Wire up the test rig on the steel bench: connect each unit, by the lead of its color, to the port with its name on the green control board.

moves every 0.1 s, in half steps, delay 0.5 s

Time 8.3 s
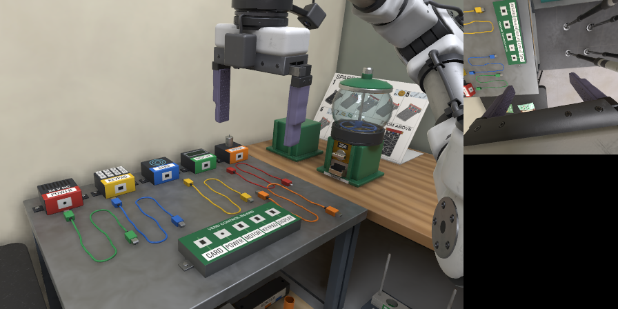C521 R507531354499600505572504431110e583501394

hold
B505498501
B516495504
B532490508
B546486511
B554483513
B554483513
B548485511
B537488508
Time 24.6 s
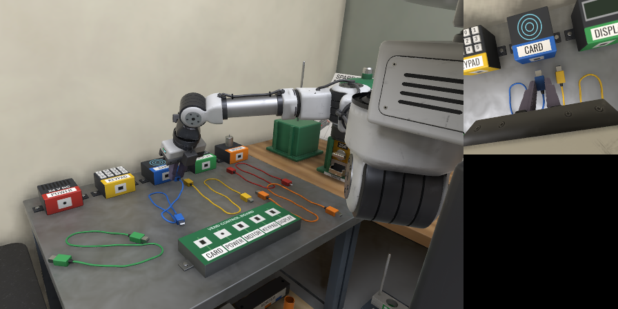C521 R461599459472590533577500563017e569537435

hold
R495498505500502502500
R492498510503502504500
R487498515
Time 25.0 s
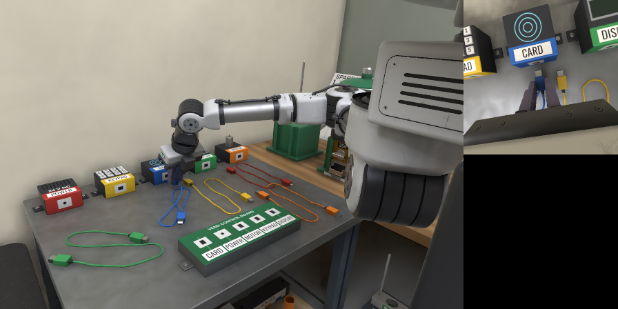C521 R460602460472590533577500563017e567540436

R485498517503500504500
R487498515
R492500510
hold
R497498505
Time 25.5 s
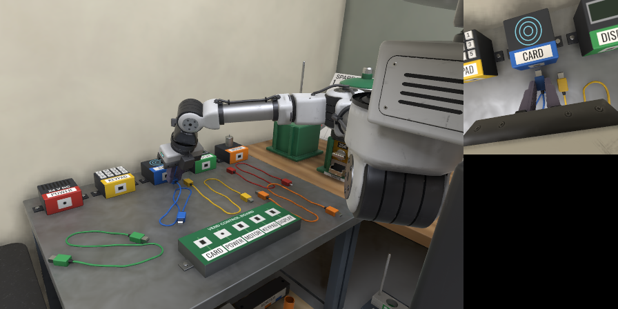C521 R459602462471589534578501563017e566540436

hold
hold
R495500507
R492500510503500504500
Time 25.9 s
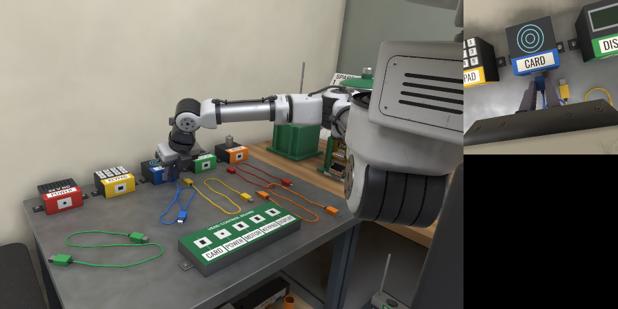C521 R457601464471589535578501563017e565541436

R490502512505500503500
R487502517
R485502519507502503500
R485504519
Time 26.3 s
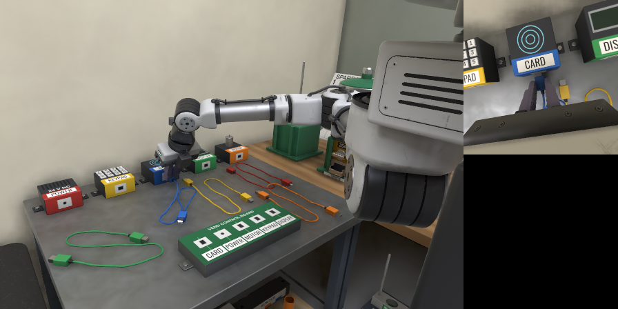C521 R457601464471589535578501563017e564541436

R487504517505500505500
hold
R490502512503500504500
R493502507
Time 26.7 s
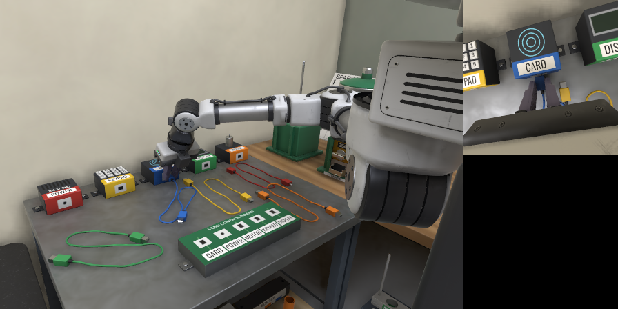C521 R456602466470589536578501563017e564541436

R498500502500500502500
R500498500498500500500
R500498498
hold
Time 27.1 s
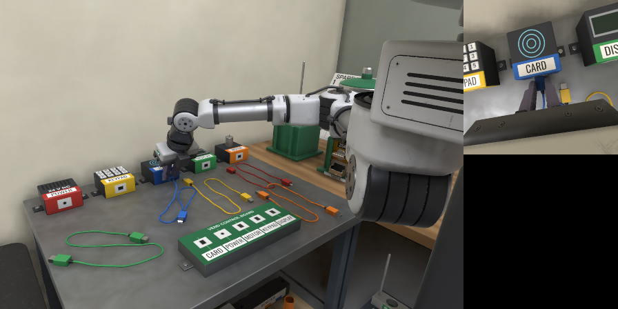C521 R456602466471589536578501563017e563541436

hold
R500498498500500500514
hold
hold
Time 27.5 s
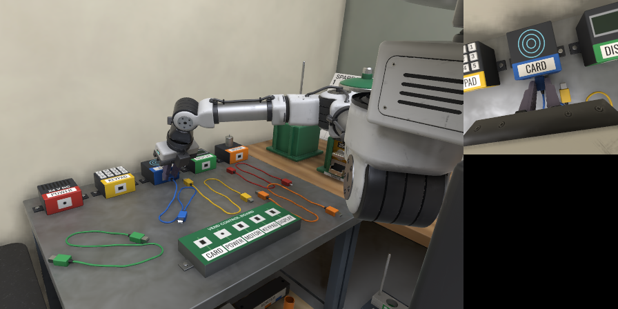C521 R456601466471589534578501563017e563541436

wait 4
R502500500
R504496499500502500500e502490500
R506484497500504500500
R508464490502514500500
R513448485502526502500
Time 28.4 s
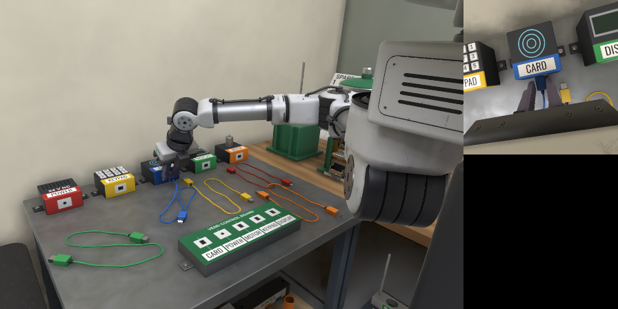C521 R455601465471589535578501563029e563541436

R515442481502542502500
R517446480504558501500
R514454479506572501500e449456498
R516460479508580500500
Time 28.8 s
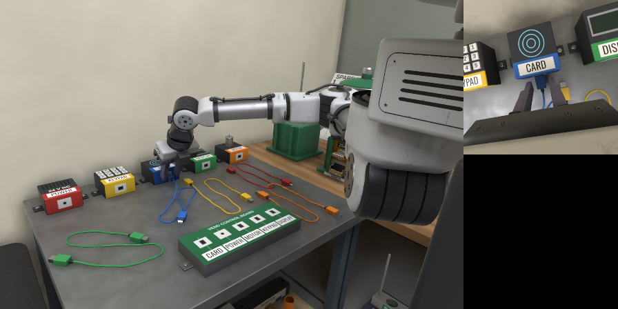C521 R456600465471589535579501562031e563539436

R518470476508582500500
R519482472508584498500e430482495
R519492470507584497500e424464488
R518496466507584497500e425446480
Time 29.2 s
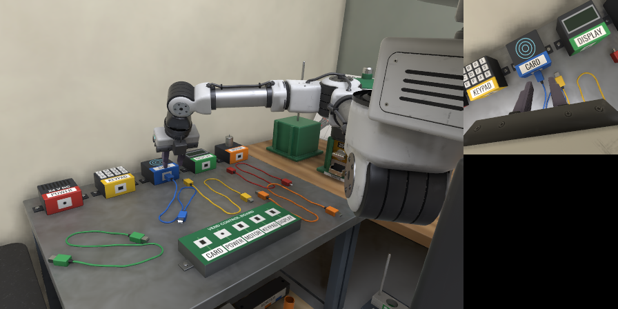C521 R459589462481588543593501538031e561533436

R518496466507582497500e428452477
R517496464506584497500e435466478
R517498462503584495500e441480481
R515498462503582495500e447480480
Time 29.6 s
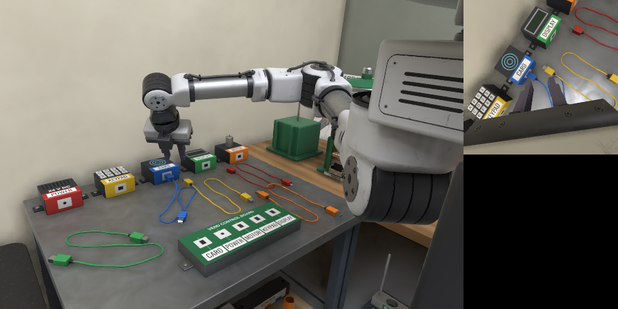C521 R463583457509586551598501482031e548527435

R515498460503582493500e456492484
R513498461503582493500e464490484
R512500459501584494500e476502492
R510498459501584494500e490510500
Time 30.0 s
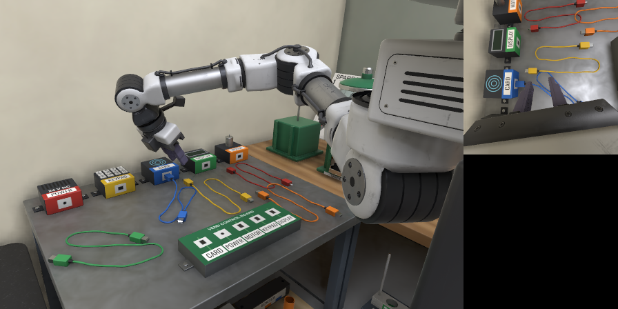C521 R467583450538583540571501430031e534518431

R508500460499582494500e506520509
R507500460497582494500e517520513
R506500458497582494500e529514515
R505500460497582494500e540506515
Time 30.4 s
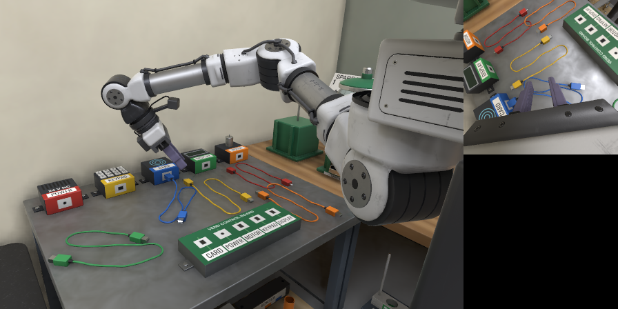C521 R470582442558580513521501402031e525515428

R503504461495582495500e556508518
R501512465493584495500e571518521
R498522468493584497500e581514519
R496530470493582497500e593526519
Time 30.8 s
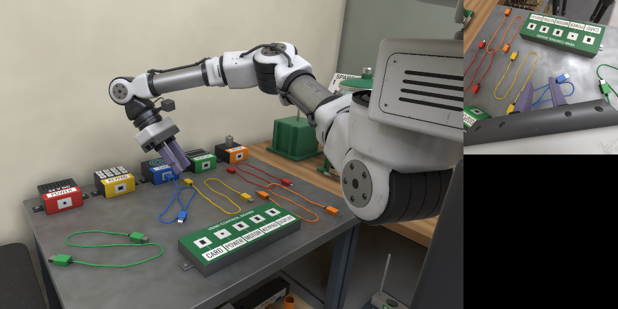C521 R472582434558578477463501407031e525518429

R495534474494576499500e597540518
R496542480496568499500e594554514
R496538489496550501500e571550509
R497532494498530500500
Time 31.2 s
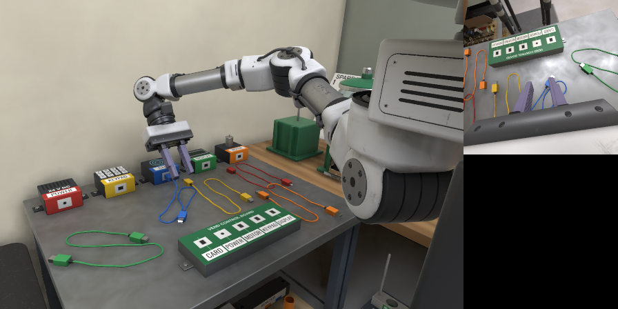C521 R473583426538575445418501443031e536520432

R498520498500516500500
R498510500500506500500
hold
R500500500
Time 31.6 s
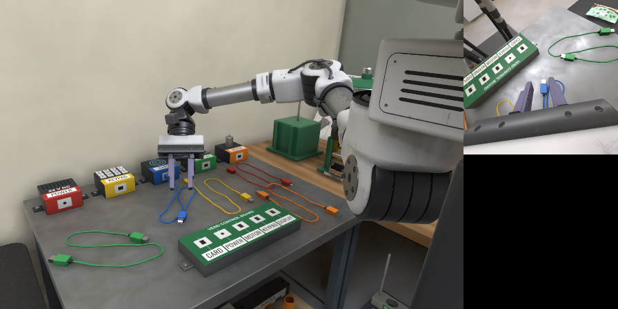C521 R472590420505572430400501494031e554527435

hold
hold
R505510483500498500500
R508520468500496500500
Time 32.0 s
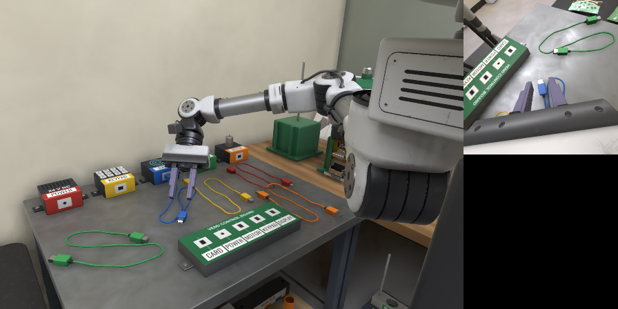C521 R471594420494571430400501509031e560532436

R509530464500494500500
R508534470
R505538483498498502500
R503538495e496520503
R500528512
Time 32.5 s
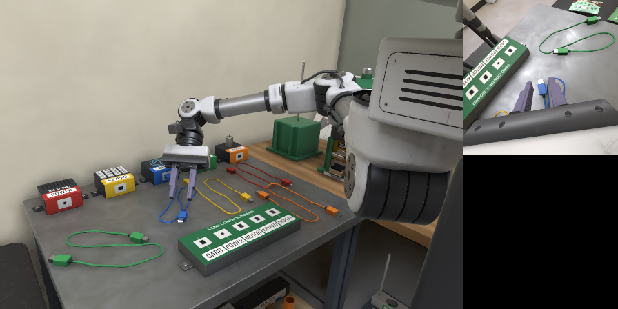C521 R472595419494571430400500508031e560532436

R500516522
R502508532
R503502534
R499498525
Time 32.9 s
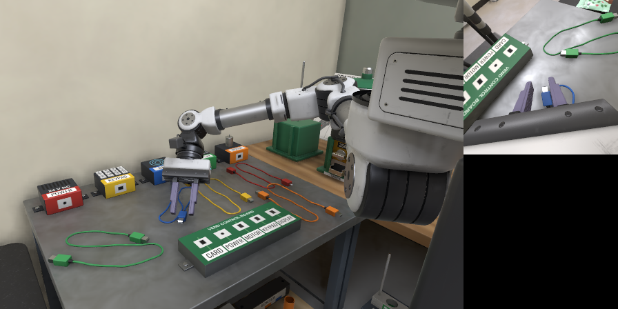C521 R473601412496571429400500505031e562536436

R494498513
R493498503
hold
hold
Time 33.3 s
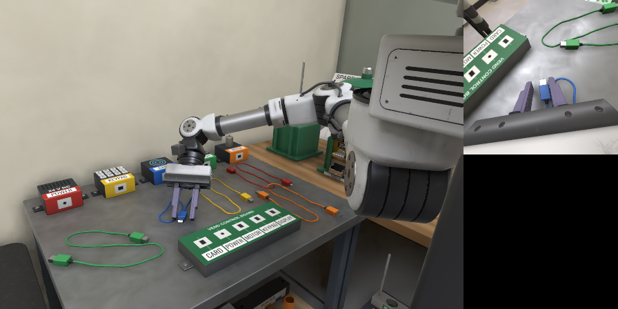C521 R473605416496570429400499505031e561538436

hold
R500500502
R501500504
R499500504
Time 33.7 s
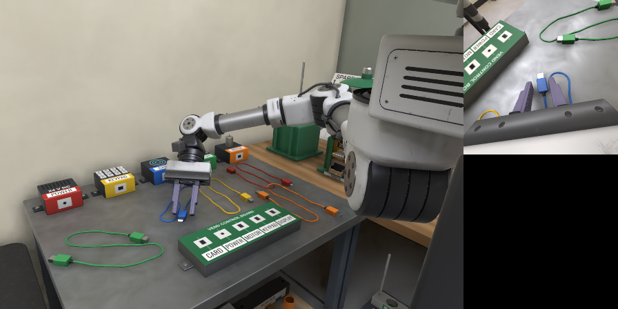C521 R473605420496570429400499505031e559539437

R499500504
hold
hold
hold
R500496500
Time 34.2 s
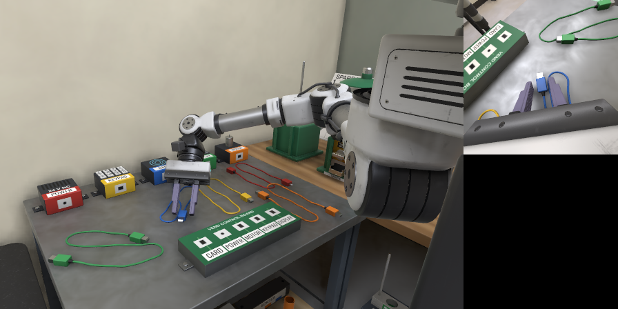C521 R473605420496570429400499505031e559539437

R500494500
hold
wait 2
R500500500500500500468
hold
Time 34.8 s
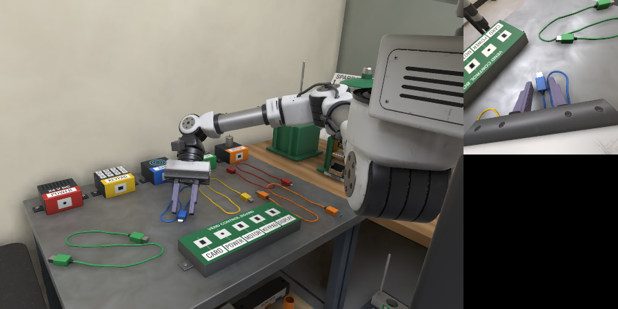C521 R472605421496570429400499505031e559539437

hold
hold
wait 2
R500492500502498500500
R500480500504496499500
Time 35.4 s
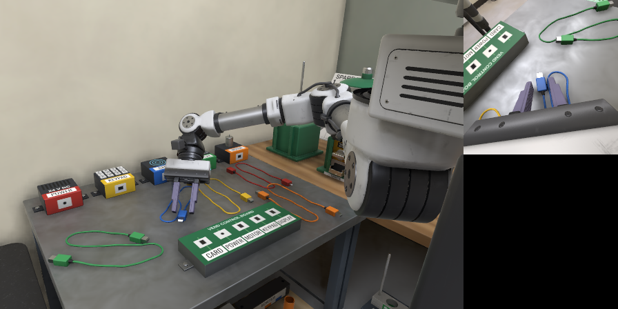C521 R472604421496570429400499505026e559538437

R504462497508488500500
R509440494516476501500
R514426489527460501500e484424491
R516422487536446505500e481410485
R516436487543436510500e484412481
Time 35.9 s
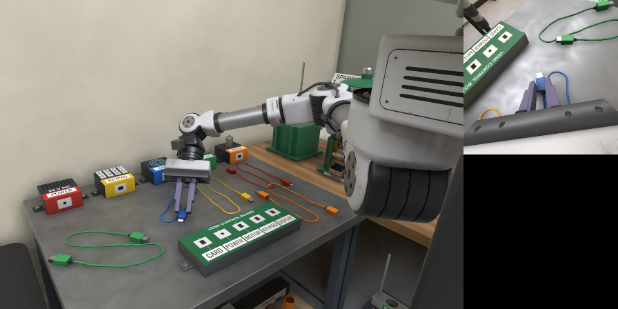C521 R473604421496571429400499505017e559538437

R514454489543434514500e494426481
R511472492540432519500e508466490
R506486497537432525500e524494497
R502494500534432530500
